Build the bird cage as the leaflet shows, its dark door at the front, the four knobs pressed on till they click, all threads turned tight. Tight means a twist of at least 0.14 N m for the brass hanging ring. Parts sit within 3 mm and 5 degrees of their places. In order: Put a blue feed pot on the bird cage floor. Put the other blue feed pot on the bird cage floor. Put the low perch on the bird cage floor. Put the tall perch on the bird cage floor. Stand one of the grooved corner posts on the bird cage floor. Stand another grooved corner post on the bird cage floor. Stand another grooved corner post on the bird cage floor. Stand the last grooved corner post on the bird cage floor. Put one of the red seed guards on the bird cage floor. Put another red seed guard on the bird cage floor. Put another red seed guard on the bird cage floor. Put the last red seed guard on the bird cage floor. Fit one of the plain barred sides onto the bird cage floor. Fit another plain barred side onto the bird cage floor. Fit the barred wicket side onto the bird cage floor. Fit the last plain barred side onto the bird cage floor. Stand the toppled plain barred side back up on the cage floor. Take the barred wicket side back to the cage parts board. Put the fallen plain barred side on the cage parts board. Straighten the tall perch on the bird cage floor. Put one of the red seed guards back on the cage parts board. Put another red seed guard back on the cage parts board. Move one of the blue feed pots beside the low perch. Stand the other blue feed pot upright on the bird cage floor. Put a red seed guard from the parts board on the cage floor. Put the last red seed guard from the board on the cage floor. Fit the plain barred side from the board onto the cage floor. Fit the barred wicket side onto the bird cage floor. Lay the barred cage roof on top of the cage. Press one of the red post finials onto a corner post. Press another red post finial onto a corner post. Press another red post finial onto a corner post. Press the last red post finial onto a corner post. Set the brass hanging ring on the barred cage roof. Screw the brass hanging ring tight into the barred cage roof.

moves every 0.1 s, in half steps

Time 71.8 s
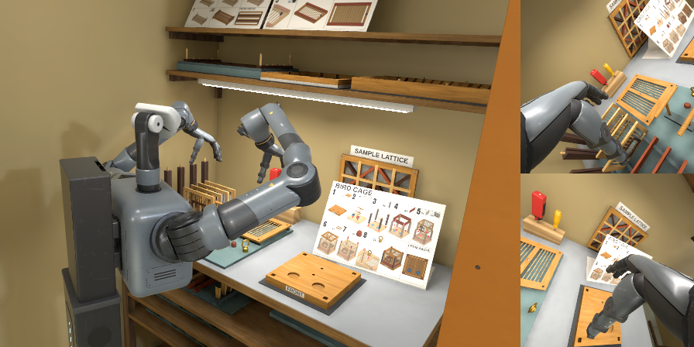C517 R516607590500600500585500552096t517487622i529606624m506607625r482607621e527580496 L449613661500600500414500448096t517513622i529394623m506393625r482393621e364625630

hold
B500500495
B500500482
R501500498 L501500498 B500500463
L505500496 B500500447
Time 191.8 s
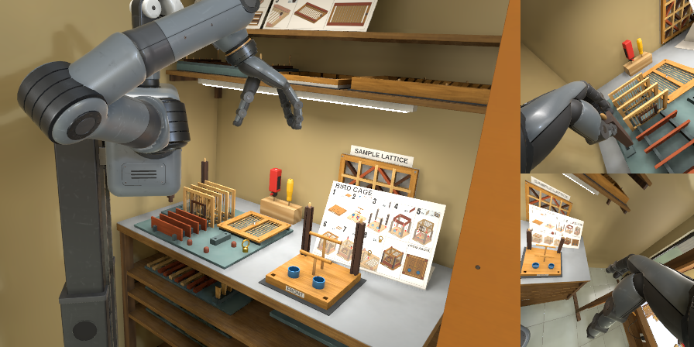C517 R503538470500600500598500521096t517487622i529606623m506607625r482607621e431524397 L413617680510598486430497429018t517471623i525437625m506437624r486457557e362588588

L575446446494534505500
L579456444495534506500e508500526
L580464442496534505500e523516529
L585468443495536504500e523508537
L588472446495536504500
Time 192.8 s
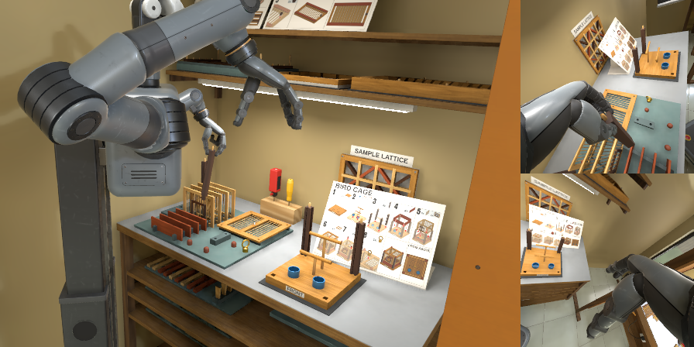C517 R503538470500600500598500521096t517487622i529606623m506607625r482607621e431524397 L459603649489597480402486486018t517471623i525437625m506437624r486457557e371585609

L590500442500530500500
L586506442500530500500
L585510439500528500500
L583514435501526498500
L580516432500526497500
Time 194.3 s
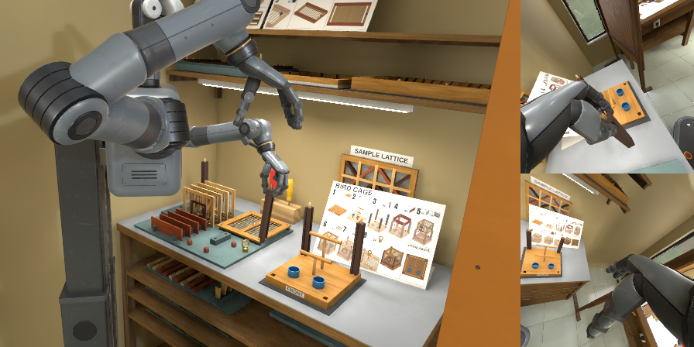C517 R503538470500600500598500521096t517487622i529606623m506607625r482607621e431524397 L515620587484598489414492550018t517471623i525437625m506437624r486457557e417586632

L527518400494514491500
L521520401493514492500e540542473
L514526408493512492500
L509532424495508494500
L505536454496506495500t504468487i498520492
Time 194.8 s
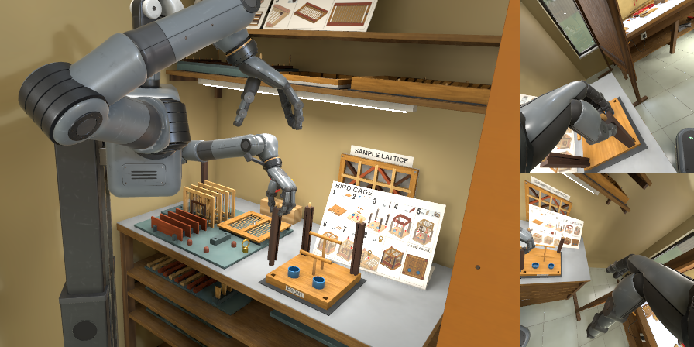C517 R503538469500600500598500521096t517487622i529606623m506607625r482607621e431524397 L519627563488598486420499560018t517471623i525437625m506437624r486457557e428596626

L502532481
L500520497
hold
hold
hold
hold
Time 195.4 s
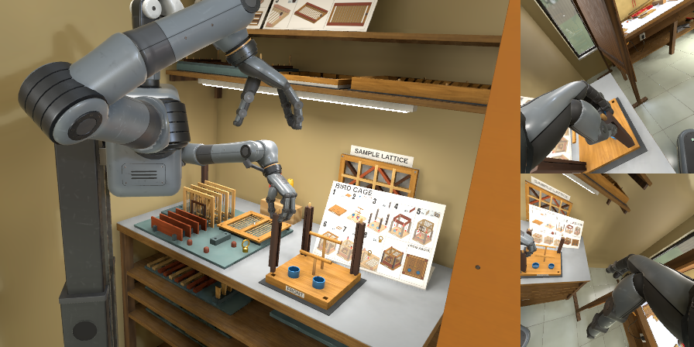C517 R503538470500600500598500521096t517487622i529606623m506607625r482607621e431524397 L519631562489598486420500561018t517471623i525437625m506437624r486457557e427597624

L502504494
L503512492
L504512495
L501510498
L500512500
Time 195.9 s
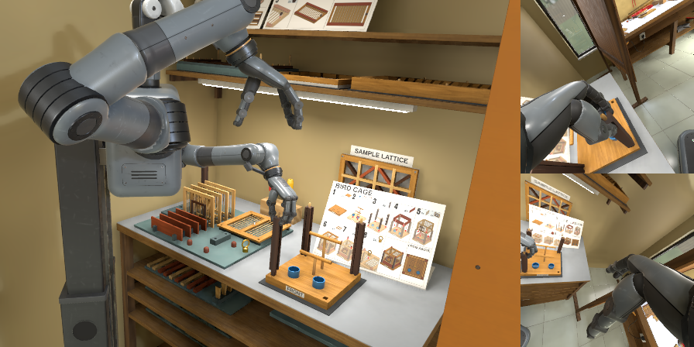C517 R503538470500600500598500521096t517487622i529606623m506607625r482607621e431524397 L520633561489598486420500561018t517471623i525437625m506437624r486457557e428598623

L500514500
hold
hold
hold
L500508500
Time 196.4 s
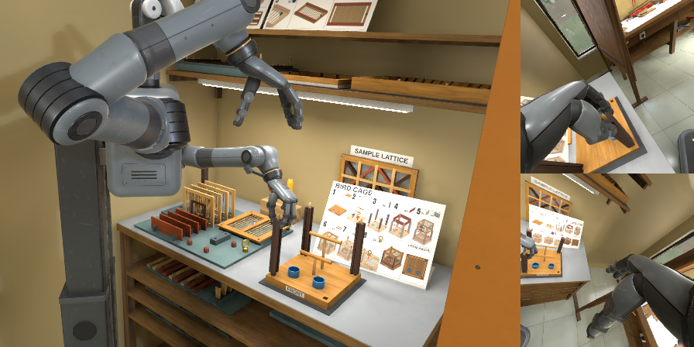C517 R503538470500600500598500521096t517487622i529606623m506607625r482607621e431524397 L520635561489598486420500561018t517471623i525437625m506437624r486457557e427599623

L497518500
L497520500
L500516500
hold
hold
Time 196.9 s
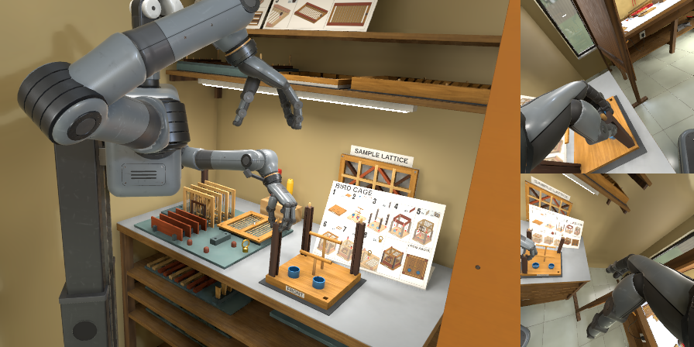C517 R503538469500600500598500521096t517487622i529606623m506607625r482607621e431524397 L520638561489598486420500561018t517471623i525437625m506437624r486457557e427599622

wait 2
L500508500t503483495i499510497m500508497
Lt501500500i500501500m500501500
Lt500501500i500499500m500499500
Lt500501500i500498500m500498500
Lt500500499i500497500m500497500
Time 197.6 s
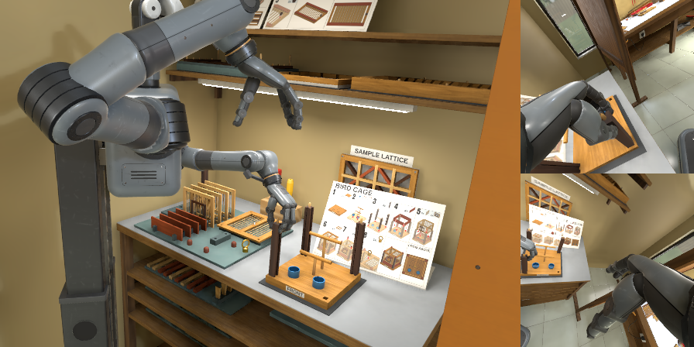C517 R503538469500600500598500521096t517487622i529606623m506607625r482607621e431524397 L520639561489598486420500561022t517474624i525436625m506436625r486457557e427600622

Lt500502500i500497500m500497500
Lt500507500i501492500m500492500r500501504
Lt500507500i501492500m500492500r500501505
Lt500505500r500501505
Lt500501500r500501505
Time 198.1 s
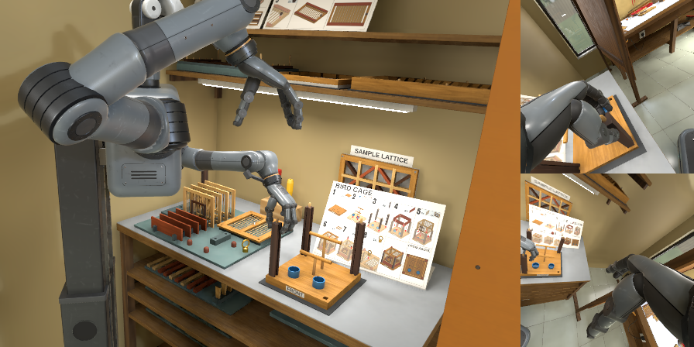C517 R503538469500600500598500521096t517487622i529606623m506607625r482607621e431524397 L520639561489598486420500561038t517481623i526427625m506426625r487459562e427600622

Lr500501505
hold
L500488500
L499468502
L498452509500498500500
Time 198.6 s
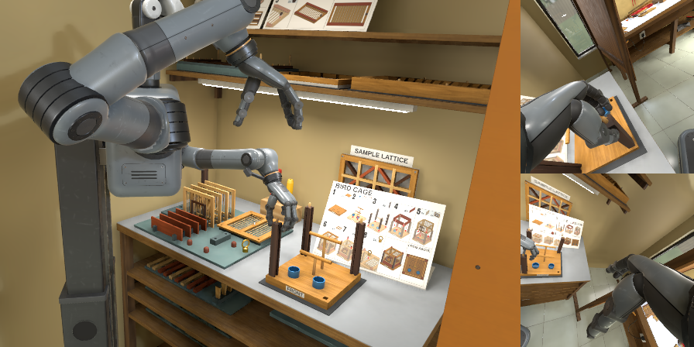C517 R503538470500600500598500521096t517487622i529606623m506607625r482607621e431524397 L520636561489598486420500561038t517481624i526426625m506426625r487460566e427599623

L496444522500494500500
L493452547501490498500
L486474579501482496500
L480496597499478494500
L475510604501476496500e421482506
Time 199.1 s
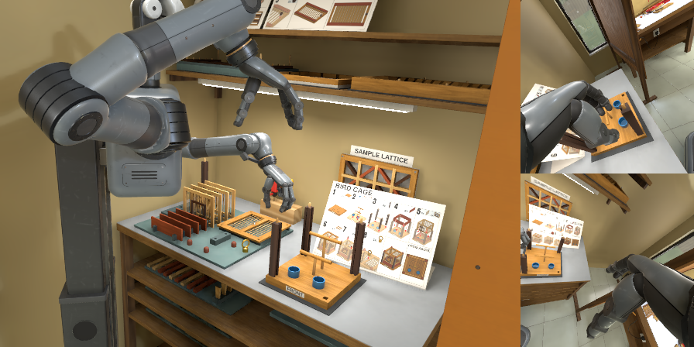C517 R503538469500600500598500521096t517487622i529606623m506607625r482607621e431524397 L517627577494599485413502550038t517481624i526426625m506426625r487460566e417592628

L472516601502476497500
L469518599502478497500
L466516599502478497500
L461514596502478497500
L457510595504478498500
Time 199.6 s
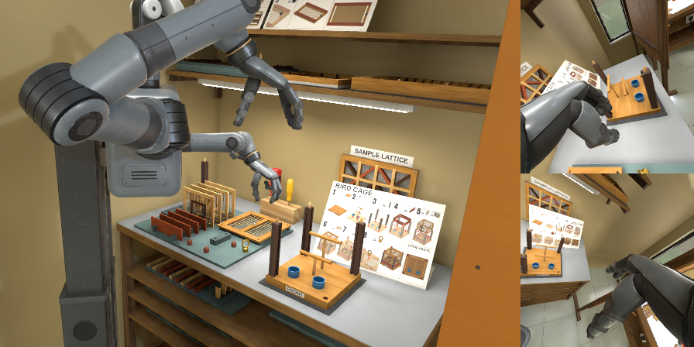C517 R503538469500600500598500521096t517487622i529606623m506607625r482607621e431524397 L508631605501599486405505529038t517481624i526426625m506426625r487460566e396587627

L452508594504478498500
L451506593503478500500
L449504592503478500500
L448500591503478500500
L446498589504478501500
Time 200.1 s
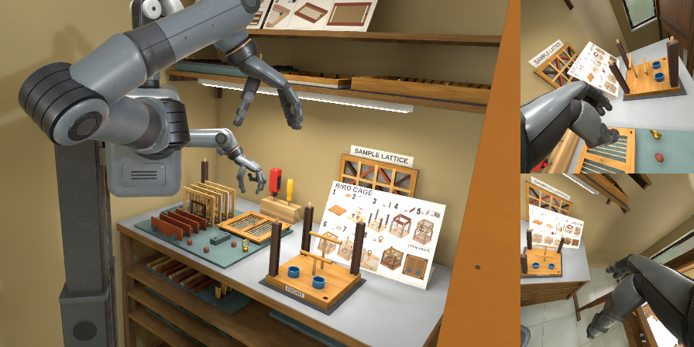C517 R503538470500600500598500521096t517487622i529606623m506607625r482607621e431524397 L495632631505599489401506509038t517481624i526426625m506426625r487460566e381583621

L446498589504478501500
L446496589503478500500
L448492591503478500500
L448490591503478502500
L446490589503478502500
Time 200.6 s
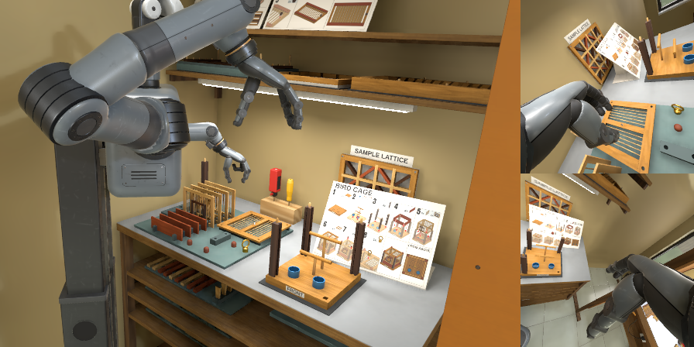C517 R503538470500600500598500521096t517487622i529606623m506607625r482607621e431524397 L480630656507599493401506488038t517481624i526426625m506426625r487460566e374580616

L447490588503476502500
L446488589503476502500
L448484591503476502500
L448482591503474502500
L450482590503474502500
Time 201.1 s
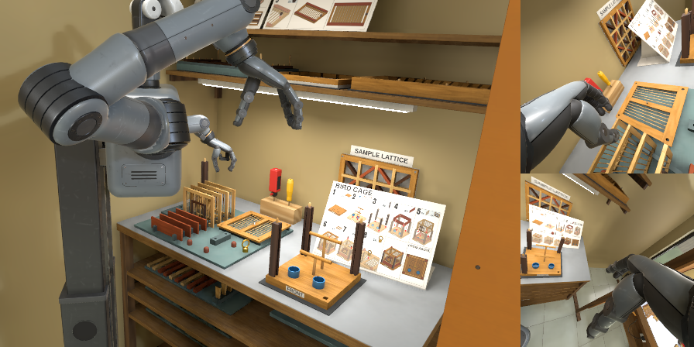C517 R503538470500600500598500521096t517487622i529606623m506607625r482607621e431524397 L465626681507600497406505465038t517481624i526426625m506426625r487460566e373579616

L450482590502474504500
L450482590502472504500
L452480591502470504500e513482522
L452480591502470504500e518478526
L454480593502470504500
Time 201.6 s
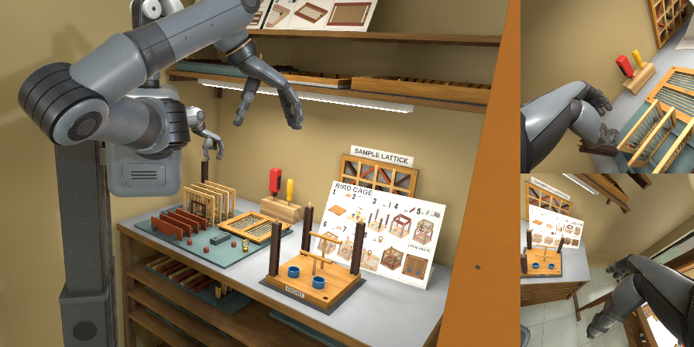C517 R503538470500600500598500521096t517487622i529606623m506607625r482607621e431524397 L451621707504600499419502442038t517481624i526426625m506426625r487460566e377575622

L455484594501468506500
L459492589501468506500
L464504583502470504500
L473518560502478504500
L487528528502488504500
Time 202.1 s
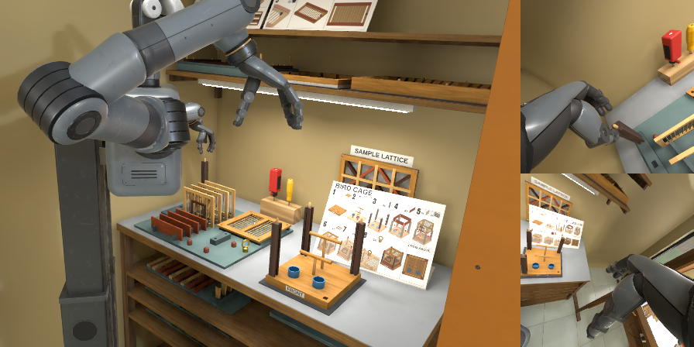C517 R503538470500600500598500521096t517487622i529606623m506607625r482607621e431524397 L440621729500600499437499422038t517481624i526426625m506426625r487460566e387571630

L497526508
L500514500
hold
hold
hold
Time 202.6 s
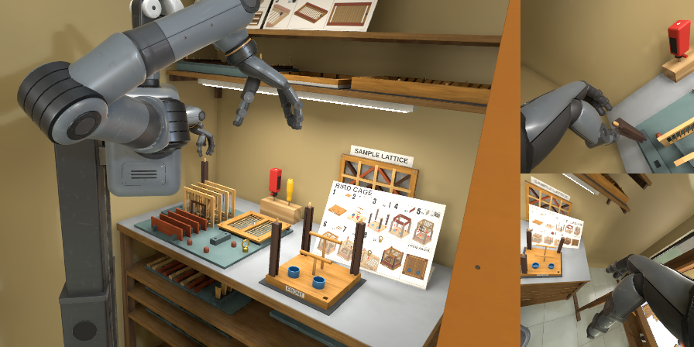C517 R503538469500600500598500521096t517487622i529606623m506607625r482607621e431524397 L439625730499600500439499421038t517481624i526426625m506426625r487460566e388573630

hold
L502516501500502500500
L502534501
L500546500
L503546500
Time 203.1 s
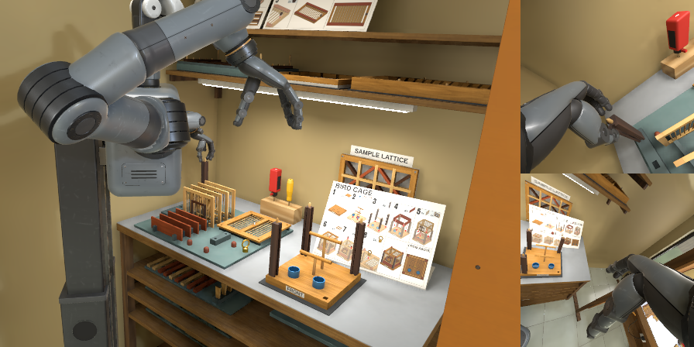C517 R503538470500600500598500521096t517487622i529606623m506607625r482607621e431524397 L439632730499600500438499422038t517481624i526426625m506426625r487460566e390575630

L501540498
L500528500
L498516499
hold
L500500500
L500500500
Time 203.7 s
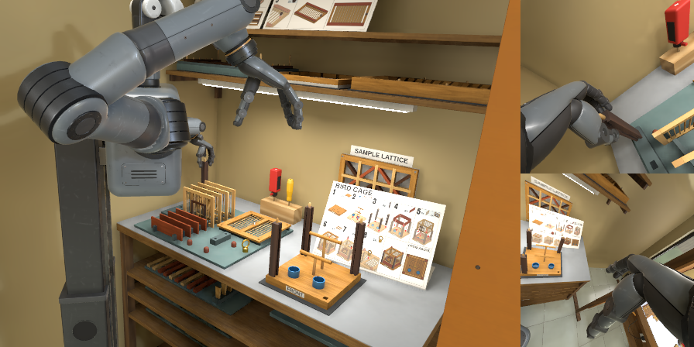C517 R503538469500600500598500521096t517487622i529606623m506607625r482607621e431524397 L440638730499600500438499422038t517481624i526426625m506426625r487460566e391578630

Lt500497500i500505500m500503500
Lt500495500i499507500m500505500
Lt500495500i499507500m500505500
Lt500496500i499507499m500505500
Lt500496500i499507499m500505500
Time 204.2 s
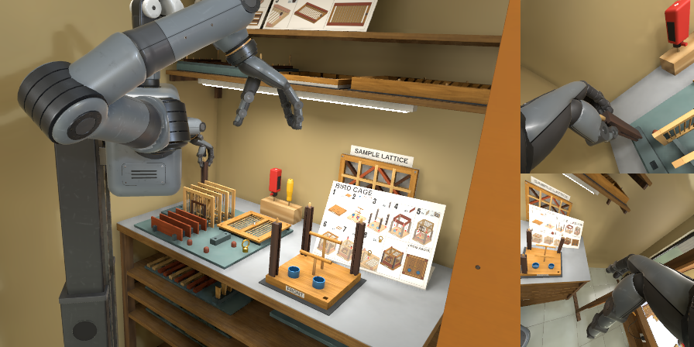C517 R503538470500600500598500521096t517487622i529606623m506607625r482607621e431524397 L440638730499600500438499422025t517475624i525435625m506432625r487460566e391578630

Lt500496500i499506500m500505500
Lt500501500i500499500m500505500
Lt500501500i500499500m500505500
Lm500505500
Lt501492499i500505499m500503499
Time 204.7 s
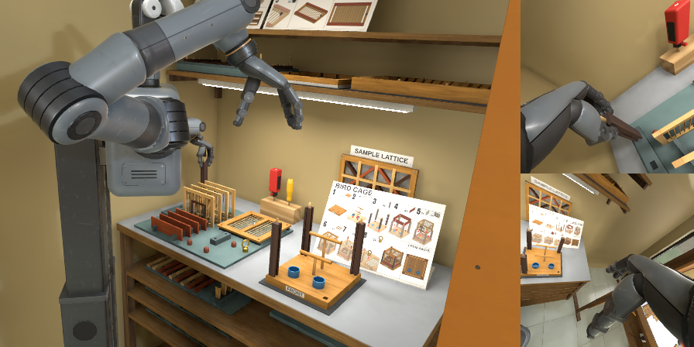C517 R503538470500600500598500521096t517487622i529606623m506607625r482607621e431524397 L440638730499600500438499422022t517476624i525436625m506439625r487460566e391578630

Lt502481495i499510497m500506496r500500497
Lt502478494i499511497m500507496
Lt502478493i499511497m500509496r500500497
Lt502477493i499513496m500510496r500500497
Lr500500497
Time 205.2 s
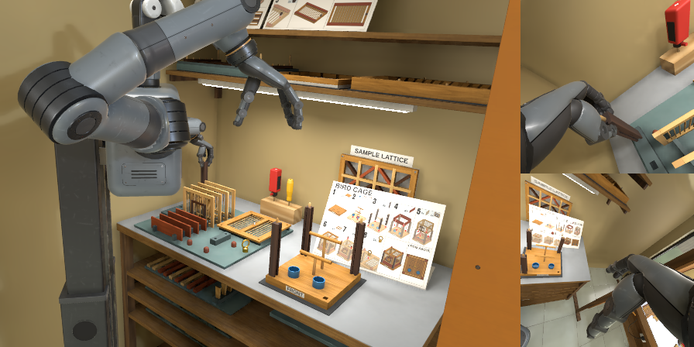C517 R503538470500600500598500521096t517487622i529606623m506607625r482607621e431524397 L440638730499600500438499422017t516472623i525438625m506439624r487460562e391578630

Lr500500497
Lr500500497
L500496500
L500480500r500499497
L501460498
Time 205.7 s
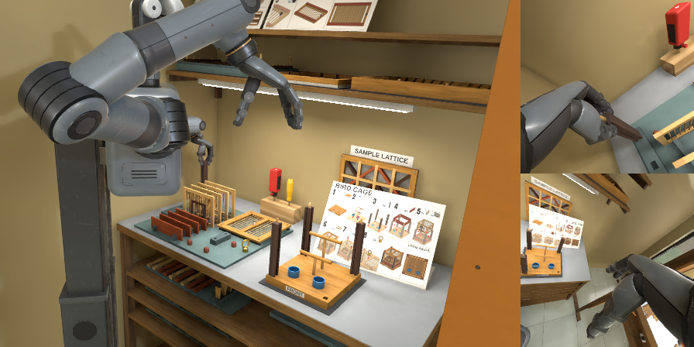C517 R503538470500600500598500521096t517487622i529606623m506607625r482607621e431524397 L440635730499600500438500422017t516472623i525438625m506439624r487459558e391577630

L508450493500502500500e482476501
L518450483500506500500r500499499
L541454465501512498500t504474491i499514495m500511495
L563462449502518497500t504471489i499516494m500513494
L575472439502520497500t504468487i499517493m500514493r500499500
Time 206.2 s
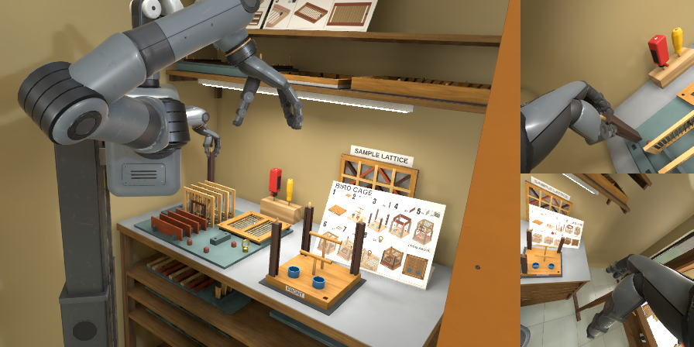C517 R503538470500600500598500521096t517487622i529606623m506607625r482607621e431524397 L451623721501600502430502428017t516472623i525438625m506439624r486458556e386573629

L577478433501522498500
L576482432501522498500
L574484430501522496500
L574486428501522496500
L572486426502522497500e499496502
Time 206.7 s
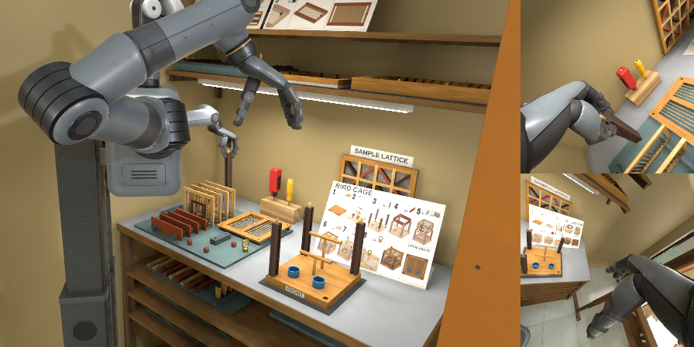C517 R503538470500600500598500521096t517487622i529606623m506607625r482607621e431524397 L472618702504600503417505444016t516471623i525438625m506439624r486457557e384575627

L569486424502522497500e500496503
L566486422500522497500
L564486421500522497500
L564486418500522497500
L559486417500522497500
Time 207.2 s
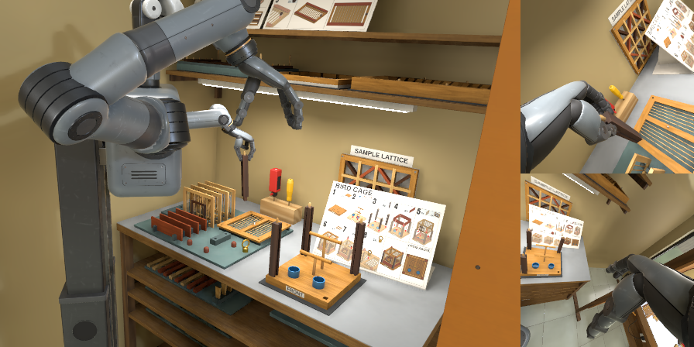C517 R503538470500600500598500521096t517487622i529606623m506607625r482607621e431524397 L490615680507600503407508463016t516471623i525438625m506439624r486457557e385575628

L556486415500522497500
L554486413498522499500
L553488412500522500500
L551488411500522500500t505469488
L550488410498520499500e522492514
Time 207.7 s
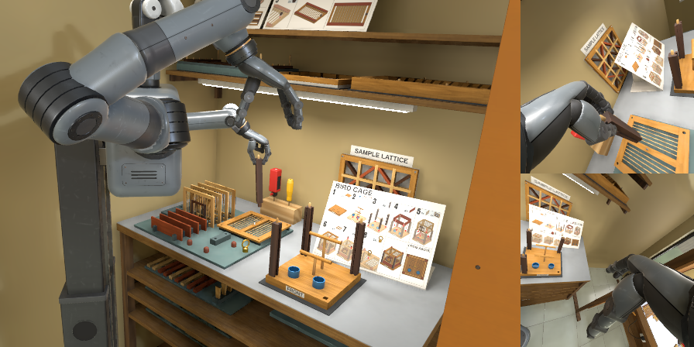C517 R503538470500600500598500521096t517487622i529606623m506607625r482607621e431524397 L505611656508600502402508483016t516471623i525438625m506439624r486457557e390575630

L548488409498520499500e525490516
L546490407498522499500
L544492408498520499500
L544492408500520500500
L543492405500522500500
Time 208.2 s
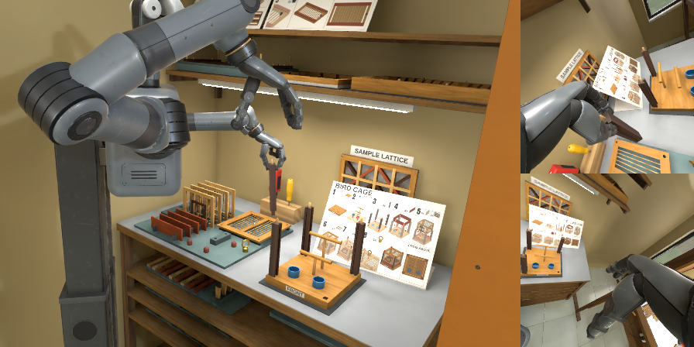C517 R503538470500600500598500521096t517487622i529606623m506607625r482607621e431524397 L517609630508600500400508502017t516471623i525438625m506439624r486457557e399572635

L543494405500520500500
L542496407500520500500
L540496405500520500500
L540498405499520502500
L540500405497520500500
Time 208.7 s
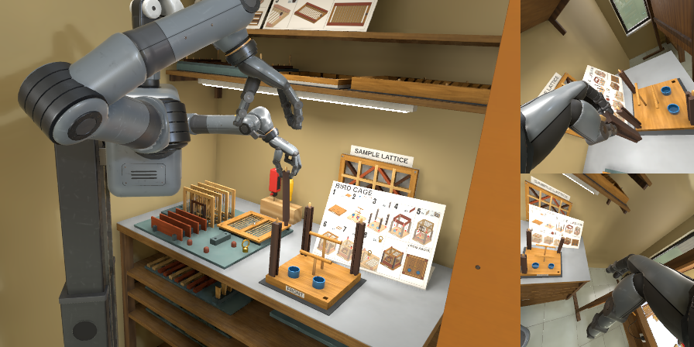C517 R503538470500600500598500521096t517487622i529606623m506607625r482607621e431524397 L529608604506600499403506521017t516471623i525438625m506439624r486457557e416573639

L540502405499520502500
L540502403499520502500
L539504404500518500500
L539506404500518500500
L539508404500520503500
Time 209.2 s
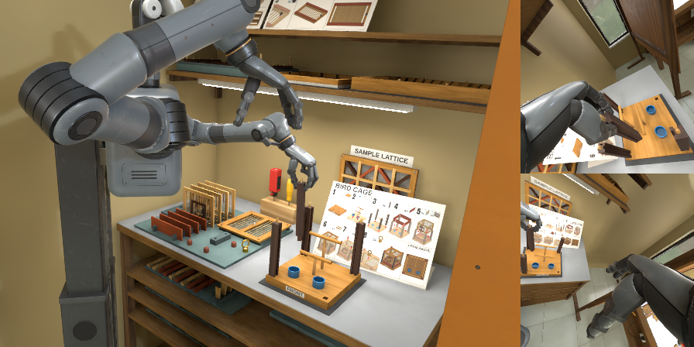C517 R503538470500600500598500521096t517487622i529606623m506607625r482607621e431524397 L540610577504600499408504539016t516471623i525438625m506439624r486457557e438581635

L539510404500518503500
L539514404502518501500
L539516404500518500500
L538518406500518503500
L536522407500518503500
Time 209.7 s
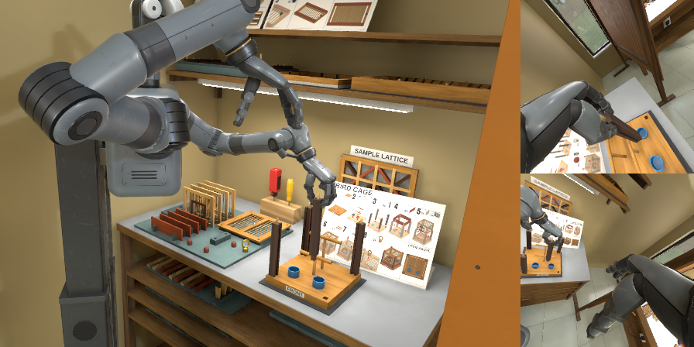C517 R503538470500600500598500521096t517487622i529606623m506607625r482607621e431524397 L550614551501600500416501555016t516471623i525438625m506439624r486457557e460586622

L537532410502518501500
L534540413500516500500
L527550430500512500500
L520556450500508500500
L512548474500504500500
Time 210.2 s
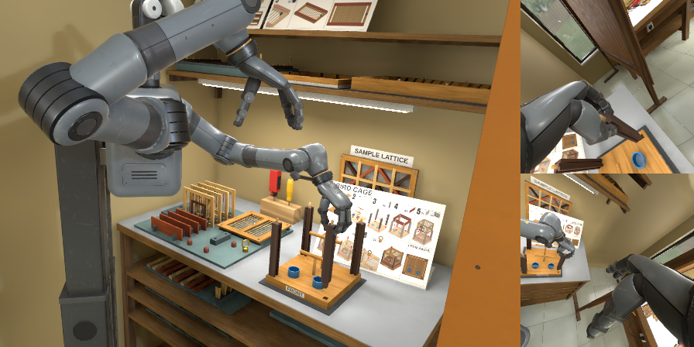C517 R503538469500600500598500521096t517487622i529606623m506607625r482607621e431524397 L558627531499600501424498565016t516471623i525438625m506439624r486457557e473589607

L503536492
L499520502498500499500
hold
Lt506469488i499518493m500513494
hold
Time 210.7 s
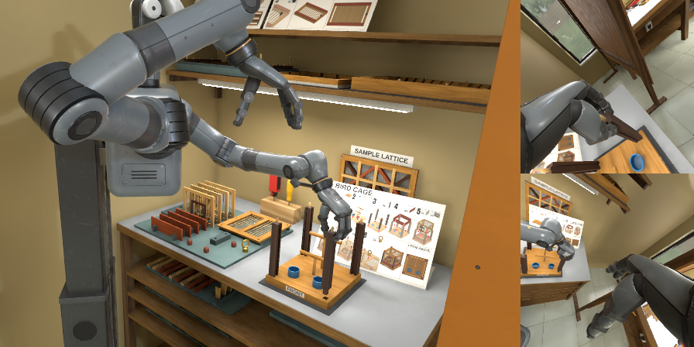C517 R503538470500600500598500521096t517487622i529606623m506607625r482607621e431524397 L558631531500600501424499565017t517472623i525438625m506439624r486457557e473591606

hold
L501506496
L500512493
L499512494
L498510499
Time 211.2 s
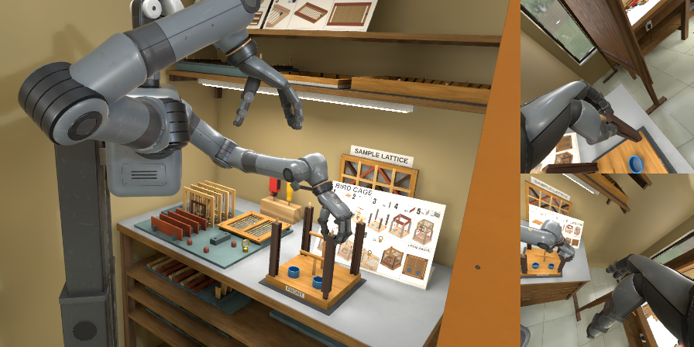C517 R503538470500600500598500521096t517487622i529606623m506607625r482607621e431524397 L558633530500600501424499565016t517472623i525438625m506439624r486457557e473591605

L500512500
L500512500
L500508500
hold
hold
hold
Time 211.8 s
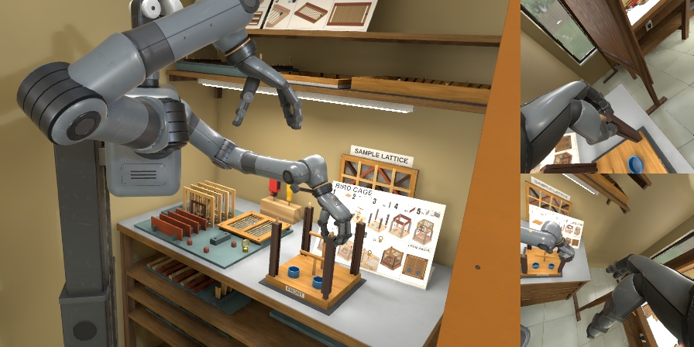C517 R503538469500600500598500521096t517487622i529606623m506607625r482607621e431524397 L558634530500600501424499565016t517472623i525438625m506439624r486457557e473592604

L499500502
L499494502
L500488500
L500486500t504469488
L499490502
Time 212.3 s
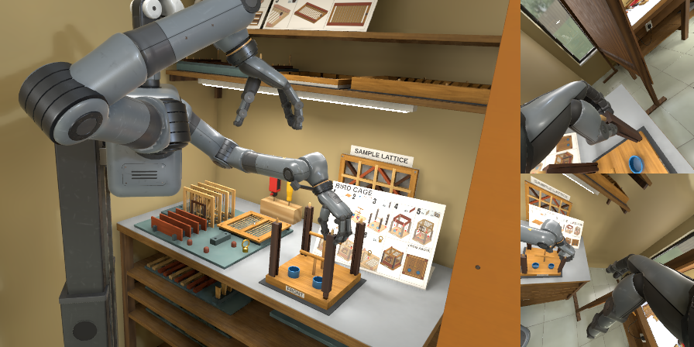C517 R503538469500600500598500521096t517487622i529606623m506607625r482607621e431524397 L558632530500600501424499565017t517472623i525438625m506439624r486457557e473591605

hold
L500498500
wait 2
L500504500
L500510500
L500516500
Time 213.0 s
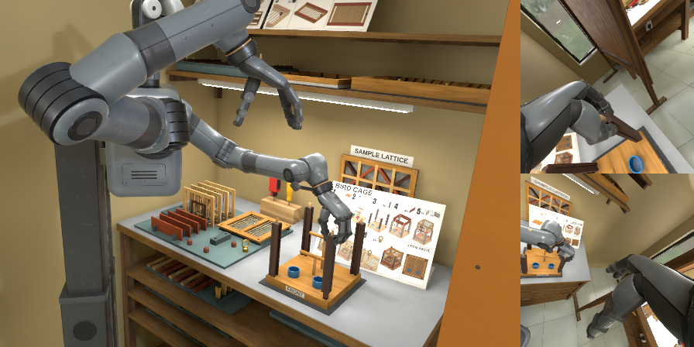C517 R503538469500600500598500521096t517487622i529606623m506607625r482607621e431524397 L558633530500600501424499565016t517472623i525438625m506439624r486457557e473591605

L500516500
L500510500
hold
hold
L500508500
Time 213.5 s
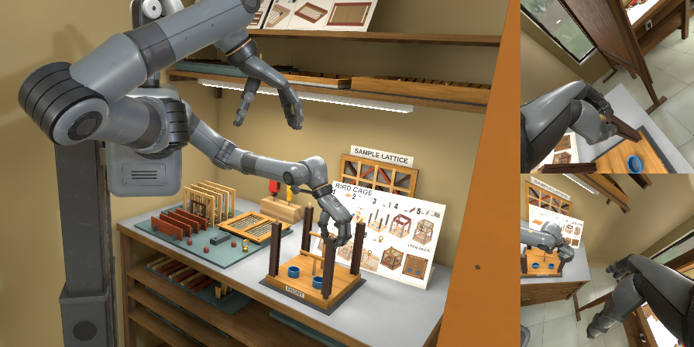C517 R503538469500600500598500521096t517487622i529606623m506607625r482607621e431524397 L558635530500600501424499565016t517472623i525438625m506439624r486457557e472592604

L500516500
L499520502
L499516502
L500510500
L500504500
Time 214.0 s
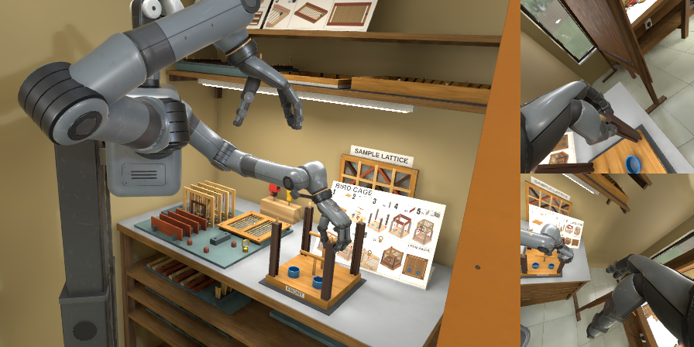C517 R503538470500600500598500521096t517487622i529606623m506607625r482607621e431524397 L558639530500600501424499565016t517472623i525438625m506439624r486457557e472593603

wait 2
Lt502484495i499510497m500506498
Lt501500500i500501500m500501500
Lt500501500i500499500m500499500
Lt500501500i500498500m500498500
Lt500501500i500498500m500498500
Lt500502500i500497500m500497500
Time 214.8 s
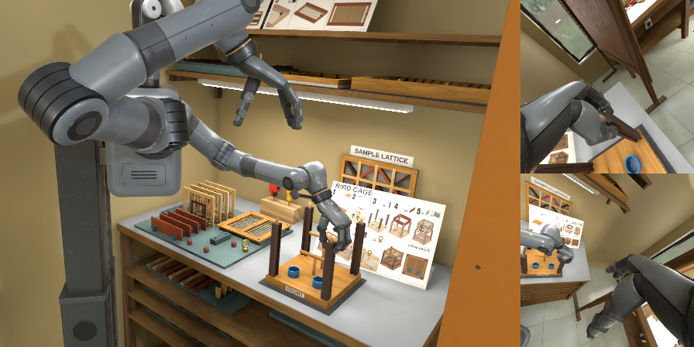C517 R503538469500600500598500521096t517487622i529606623m506607625r482607621e431524397 L558639530500600501424499565022t517475624i525436625m506436625r486457557e472593604

Lt500507500i501491500m500491500r500501504
Lt500507500i501491500m500490500r500501505
Lt500504500r500501505
Lr500501505
Lr500501504
